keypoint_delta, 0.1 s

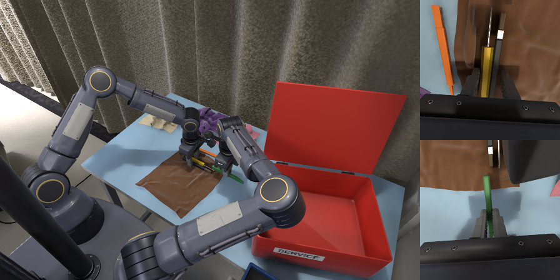R 64 791 603, 0 100 0, 53 0 85, 9. L -69 850 709, 0 100 0, -54 0 -84, 36. Base. Camera 868, 0 72 70, 100 0 0

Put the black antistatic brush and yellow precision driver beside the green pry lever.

R499500501503500504498500496 L500493500500500499500499499 B500500500
